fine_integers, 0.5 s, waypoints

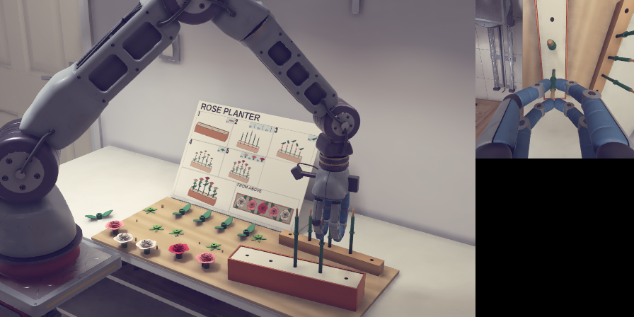R 665 -407 165, 0 -1 -100, 99 17 0, 3, tips 18 -12 147, 18 7 147, -18 5 146, -18 -7 146. Base. Camera -416 -927 802, 76 53 -37, 57 -82 0
66481,-40677,16495,20200,24005,-71,294,1843,-1172,14674,1842,722,14708,-1842,458,14602,-1842,-711,14596,0,0,0

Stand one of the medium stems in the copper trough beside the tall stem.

66480,-40669,14449,20196,23997,-72,0,1843,-458,14373,1842,-375,14209,-1842,-421,14203,-1842,21,14287,2,23,0
